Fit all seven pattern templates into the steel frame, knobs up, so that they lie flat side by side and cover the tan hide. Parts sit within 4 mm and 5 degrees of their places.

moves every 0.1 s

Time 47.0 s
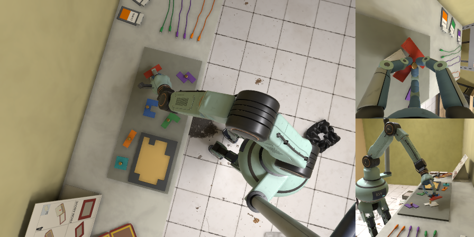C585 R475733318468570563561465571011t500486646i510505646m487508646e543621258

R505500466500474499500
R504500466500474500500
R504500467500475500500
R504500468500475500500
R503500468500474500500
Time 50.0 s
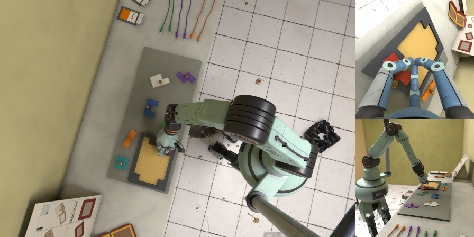C585 R481740229470570435407464504008t500487647i509505647m489506646e542621256

R501493501500503500500
R503492504500508500500m495503500
R504493507500514500500i503501500
R505496509499519500500
R506498510499523500500
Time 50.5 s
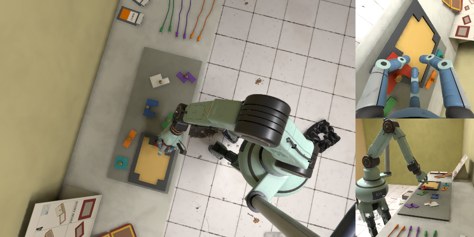C585 R482737233455570444411465527025t500480647i518510647m482510647e547616255

R506500511500525500500
R507500511500525500500
R507500511500525500500
R506500510500523500500
R505500509500520500500
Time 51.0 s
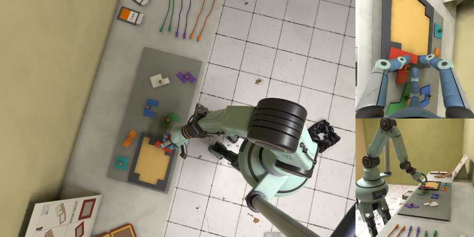C585 R485737239435570469431464563025t500480647i518510647m482510647e553611252

R504500508500517500500
R502500505500512501500
R501500503500507501500
R501501501500503500500
R500500500
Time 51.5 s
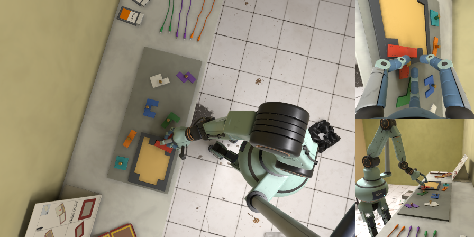C585 R486737242431569480442464573025t500480647i518510647m482510647e553610249

R500500500
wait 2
R499504500
R498507501
R498510501
R499512501
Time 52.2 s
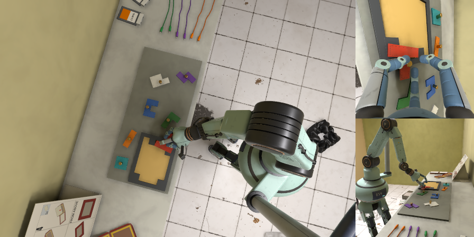C585 R485739242431570480442464573025t500480647i518510647m482510647e551612250

R500511500
R500507500t500506500i495497500m504498500
R500505500
R500504500t500506500i495497500m504498500
Rt500506500i494497500m504497500
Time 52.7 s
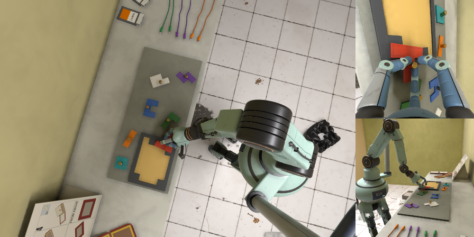C585 R485744242431569480442464573016t500485647i514507647m485509647e547615252

R500501500t500501500i494497500m500499500
Ri494497499
Rt500504498i497498498m503497498
Rt500508497i493496496m508494496
Rt500509497i493496495m509494496
Rt500506497i494497496m507495496
Rt500505498i495497497m505495498
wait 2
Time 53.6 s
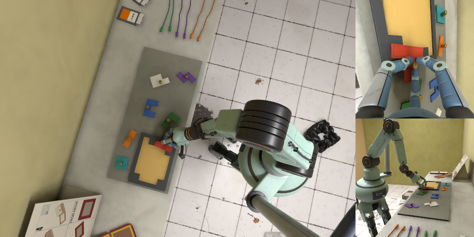C585 R485744242431569480442464573011t500488647i510506647m486509647e547615252

R500494500i494496497m506494497
R500487499t500506497i493496496m507493496
R498480496500499500500
R496478491500497500500t500507497
R491486481500493500500m508494496
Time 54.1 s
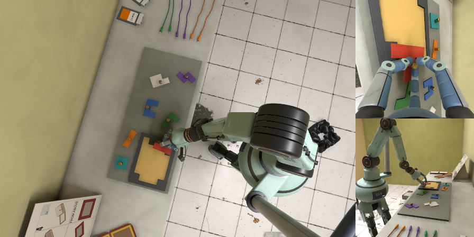C585 R484735239432570478440464571011t500488647i510505646m486509647e553609249

R488498472500490500500
R489508475500491500500
R493513484500494500500
R497513493
R499509498
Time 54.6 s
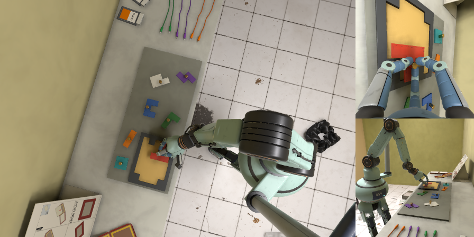C585 R480740230435570470432464564011t500488647i510505646m486509647e547613246

hold
R501501500
hold
hold
hold
R499502500501500498500
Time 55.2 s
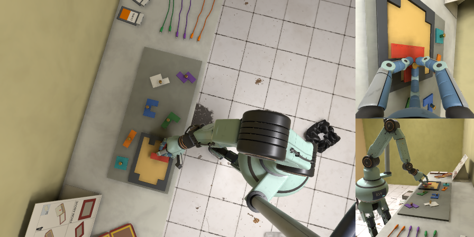C585 R480741230435570470432464564011t500488647i510505646m486509647e547614246

R498505501502500496500
R499507501503500496500
R499506500503500496500i494497497m508493495
R499506500
R500506500
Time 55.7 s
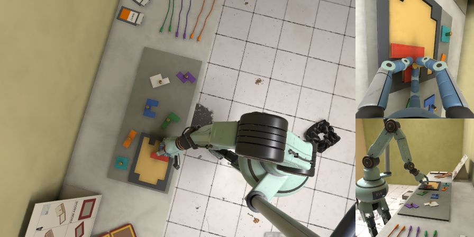C585 R479744230440575473430466563010t500488647i510505646m486509647e545615245

R501504501
R501502500
R502502500
R502502501
hold
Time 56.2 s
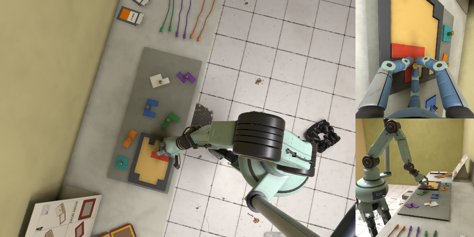C585 R480745230439575473430466563011t500488647i510506647m487509647e544615245

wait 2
Rt500503498i497498499m504496498
R501500500t500501500i499500500m501500500
R500499500t500498500i502501500m498501500
Rt500496500i504502500m496502500
Rt500491499i508504499m493503499
R500499500t500491499i506504499m494502499
